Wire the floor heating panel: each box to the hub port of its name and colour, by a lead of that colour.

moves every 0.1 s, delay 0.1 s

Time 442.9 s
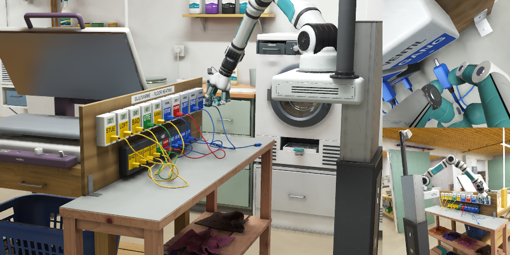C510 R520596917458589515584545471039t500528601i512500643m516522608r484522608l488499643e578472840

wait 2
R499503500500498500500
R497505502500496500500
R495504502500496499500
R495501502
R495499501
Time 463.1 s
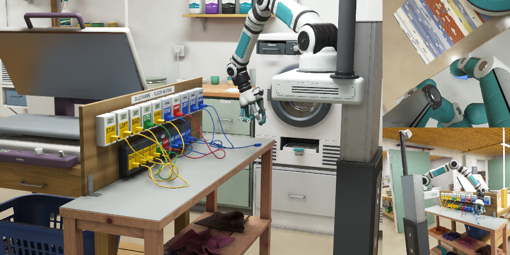C510 R575615904542590487416543533039t500528600i520494647m516522608r484522608l480494646e577485848

R501511499500481500500
R500511498499481500500
R499511497499480500500
R499511497500480501500
R498510497500481501500
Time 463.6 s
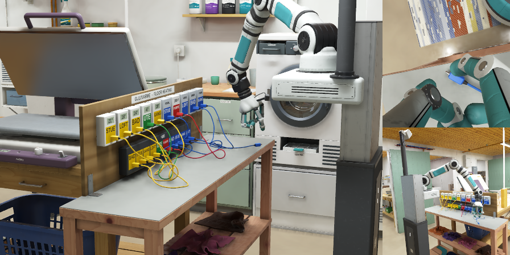C510 R575621904543590501410543500039t500528601i520494647m516522608r484522608l480494646e575485847

R498510496499482500500
R495512496499485500500
R493514495500490500500
R491513494
R490511494500499500500
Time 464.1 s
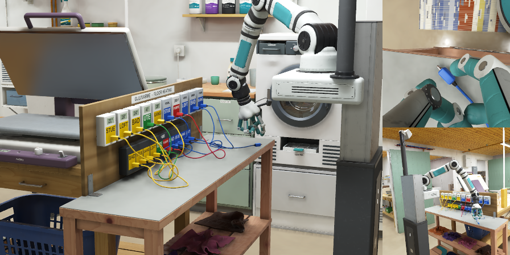C510 R573627903541591512413542474039t500528600i520494647m516522608r484522608l480494646e572485846

R493507496
hold
hold
R501500499
R501501500500499500500
